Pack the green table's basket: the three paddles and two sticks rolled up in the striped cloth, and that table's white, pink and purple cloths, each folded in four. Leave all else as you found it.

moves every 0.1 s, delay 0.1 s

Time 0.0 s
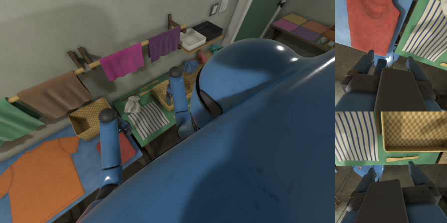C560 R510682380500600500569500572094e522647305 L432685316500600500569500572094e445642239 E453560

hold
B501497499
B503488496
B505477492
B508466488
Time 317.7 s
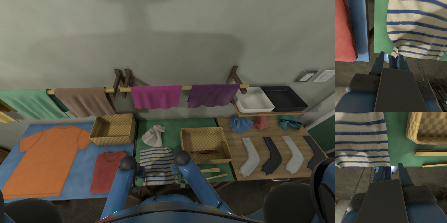C552 R516706294500600494597501525040e559652230 L458710289509599494600491504039e439650214 E497552

R515483514503487500500 L493491503501499497500
R517486514503486500500 L494493504501500498500
R517488513502486500500 L494494504500500498497
R517492514502486500500 L495495503500500498500
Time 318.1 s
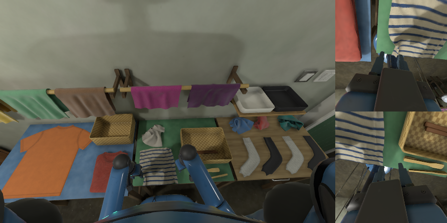C552 R521699299500600498591501542040e557653230 L455707291514599495599486504039e442650214 E497552

R517495515501486499500 L495496503500500498500
R517498516500485499500 L496496503500500498500
R518500516500484500500 L496496503500500497500
R519500517501484500500 L496497502
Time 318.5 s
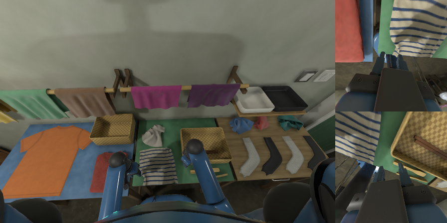C552 R530696306500600500577500564040e554653232 L453704292518598496598482504036e444651215 E497552

R520500518501483500497 L496497502500500498500
R521501519500483499497 L496497502500500497500
R521502519500483499500 L496498502500500498497
R521502519500482500500 L497499502500500498500
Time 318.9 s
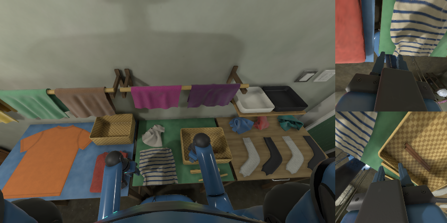C552 R539696314500600500558500581040e552654237 L451703294522597496597478504036e445651217 E497552

R521501519500482500500 L497498502500500498500
R521501518501484499500
R520502516501485499500 L498499501501499499500
R518503513500486500500 L498499501
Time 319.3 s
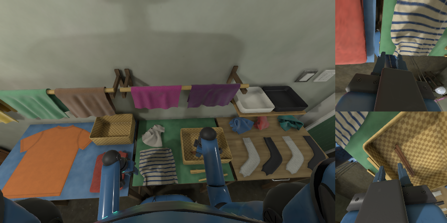C552 R547697322500600500537500593037e551654244 L450702294524597496597476504033e446651218 E497552

R517504512500487500500 L499499501500500499500
R516511510500488499497
R516518510501488499500 L500500500
R515526508501489500500
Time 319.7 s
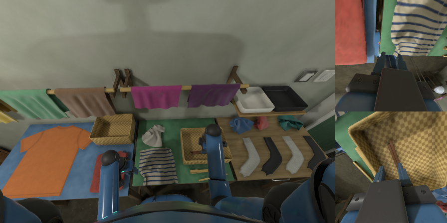C552 R557700328500600500515500599037e551653249 L449702295526596496597474505033e446651218 E497552

R514531507500491500500
R511529506500492500500
R508522505501494500500
R505512502501497499500
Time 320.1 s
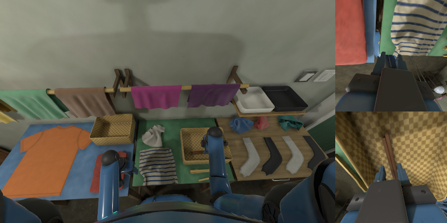C552 R562711331500600500501500600034e552653252 L449702295526597496597474505033e446651218 E497552

hold
R500500499500500500500
hold
R500500500
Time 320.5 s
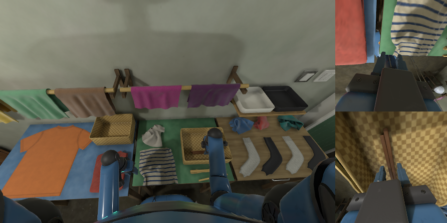C552 R564716332500600500497500600034e552653253 L449702295526597496597474505033e446651218 E497552

R500502501
R501504501
R501505500
R501505499
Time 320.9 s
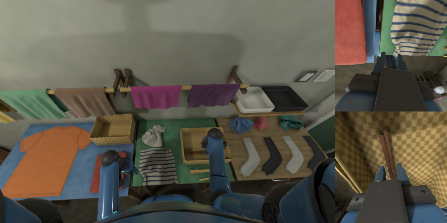C552 R564717332500600500497500600034e552653253 L449702295526597496597474505033e446651218 E497552

R501505500
R501505500
R501505500
R501505500
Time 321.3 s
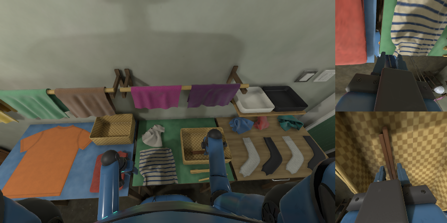C552 R565720332500600500497500600034e552653253 L449702295526597496597474505033e446651218 E497552

R501505500
R501505500
R501503500
hold
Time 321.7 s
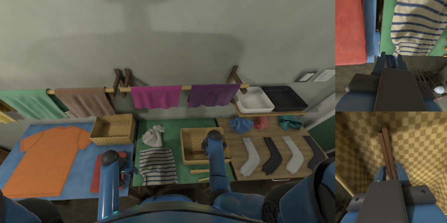C552 R565722332500600500497500600034e553653253 L449702295526597496597474505033e446651218 E497552

hold
R500500500500500500496
hold
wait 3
R500499500500500500496
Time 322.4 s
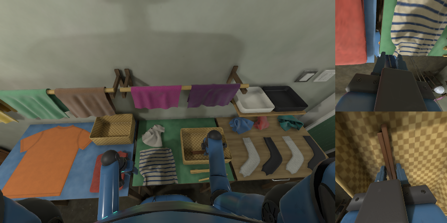C552 R565722332500600500497500600030e553653254 L449702295526597496597474505033e446651218 E497552

hold
R500500500500500500496
hold
R500500500500500500496
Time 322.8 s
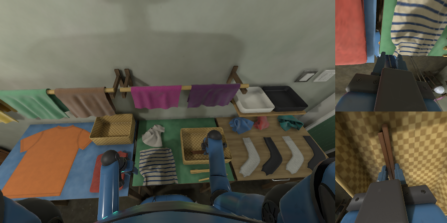C552 R565722332500600500497500600022e553653254 L449702295526597496597474505033e446651218 E497552

hold
R500499500500500500496
hold
hold
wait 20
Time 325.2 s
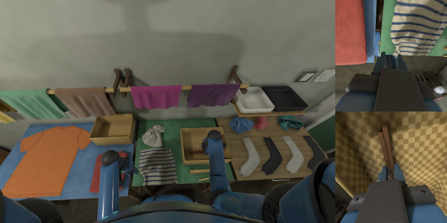C552 R565722332500600500497500600021e553653254 L449702295526597496597474505033e446651218 E497552

hold
hold
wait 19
R499486499
R499472499
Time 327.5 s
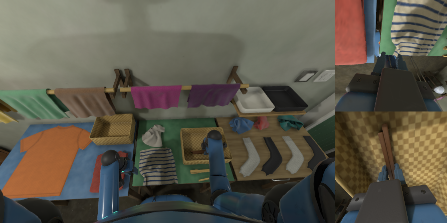C552 R565721332500600500497500600021e553653254 L449702295526597496597474505033e446651218 E497552

R498467498
R497467497
R491469496
R483474493
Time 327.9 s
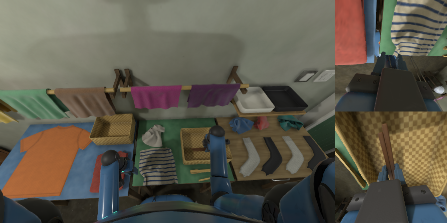C552 R564707331500600501497499600021e552653252 L449702295526597496597474505033e446651218 E497552

R475480491
R469485489
R468492488
R469498489
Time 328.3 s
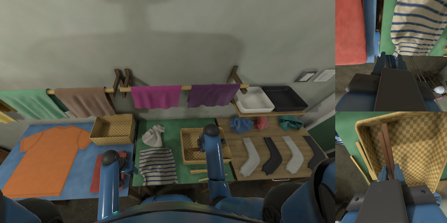C552 R552699327501600500497500600021e551654249 L449702295526597496597474505033e446651218 E497552

R468500489
R466500488
R465500488
R464500489
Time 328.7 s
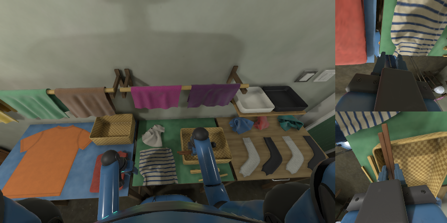C552 R537698322501600500497500600021e551654245 L449702295526597496597474505033e446651218 E497552

R463500488
R464500488
R464500488
R464500488
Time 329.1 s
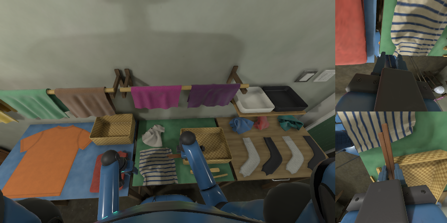C552 R523699317501600500497500600021e551654244 L449702295526597496597474505033e446651218 E497552

R465500488
R465500488
R464502487
R464505486
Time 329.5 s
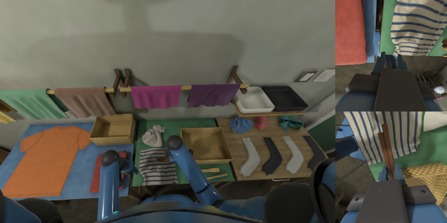C552 R505699311501600500497500600021e549654246 L449702295526597496597474505033e446651218 E497552

R464509485
R466513486
R471516488
R477518491
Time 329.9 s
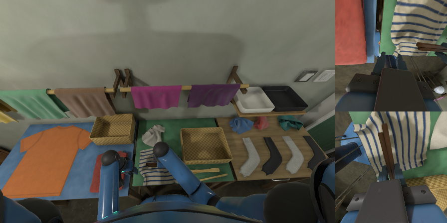C552 R490704305501600500497500600021e546653248 L449702295526597496597474505033e446651218 E497552

R484523494
R490528496
R493527497
R495523498
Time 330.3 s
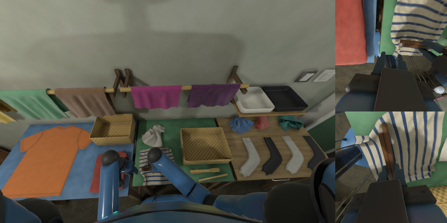C552 R483715303500600500497500600021e543653250 L449702295526597496597474505033e447651218 E497552

R498514499
hold
hold
hold
hold
